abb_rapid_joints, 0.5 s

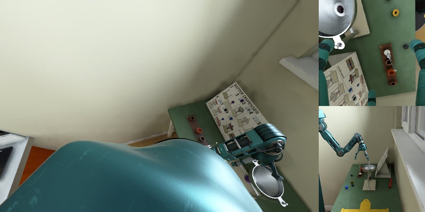R joints 40 25 112 -31 -107 -147, 375 -313 276, 1 0 -100, -1 100 0, 148, tips 0 -84 153, 73 42 152, -73 42 153. Torso joints 845. Base. Camera 90 34 875, 46 26 -85, 50 -87 0
MoveAbsJ [39.5,25.4,112.5,-30.9,-106.6,-147.3], vmax, fine, tool0;
g_MoveTo 147.8;
Set_thumb [0.0,-84.0,152.9];
Set_index [73.0,42.1,152.3];
Set_middle [-72.6,41.9,152.8];
Set_torso [845.0];
Set_base [0.0,0.0,0.0];

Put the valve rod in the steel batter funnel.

MoveAbsJ [25.3,15.9,119.3,-32.8,-106.1,-142.8], vmax, fine, tool0;
Set_thumb [0.0,-83.9,153.0];
Set_index [72.5,42.0,152.4];
Set_middle [-72.4,42.1,152.9];
